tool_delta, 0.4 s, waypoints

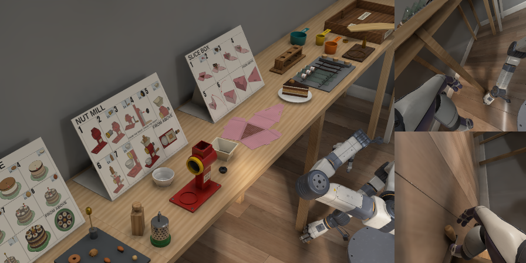R 601 1915 1921, -31 82 48, -84 0 -54, 50, tips 15 14 125, 24 79 126, 6 79 126, -10 41 66, -22 39 59. L 648 1307 1755, 0 100 0, 18 0 -98, 75, tips 15 -2 125, 24 -91 125, 6 -92 126, -10 -40 66, -21 -39 59. Base. Camera 1956, 0 55 84, 100 -1 0

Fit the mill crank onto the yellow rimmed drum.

R513500519500500501501t500500500i500500500r500500500l500500500 L500500500500500500499t500500500i500500500m500500500r500500500l500500499 B500500500
